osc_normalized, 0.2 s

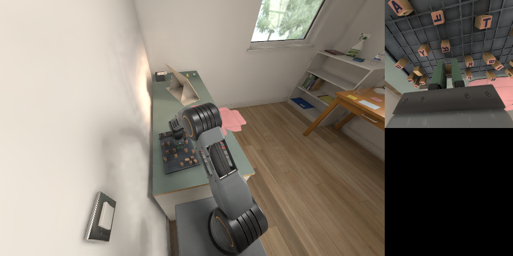R 530 136 61, 0 0 -100, 100 9 0, 14. Base. Head -11 46. Camera 19 151 746, 68 -14 -72, -20 -98 0

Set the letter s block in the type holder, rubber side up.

[-0.018, -0.048, 0.073, 0.001, -0.003, -0.116, 0.82, 0.000, 0.000, 0.000, 0.000, 0.000]
